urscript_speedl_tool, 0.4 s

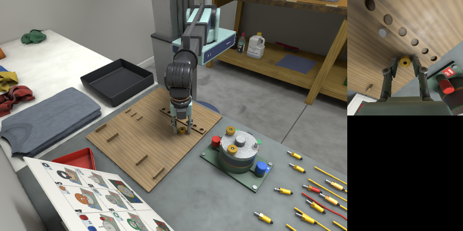R -3 548 522, 0 100 0, 100 0 0, 38. Camera 581, -4 68 74, 100 6 0

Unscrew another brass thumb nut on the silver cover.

speedl(in_tool([0.000, 0.000, -0.040, 0.00, 0.00, 0.09]), a=5)
rq_move(154)
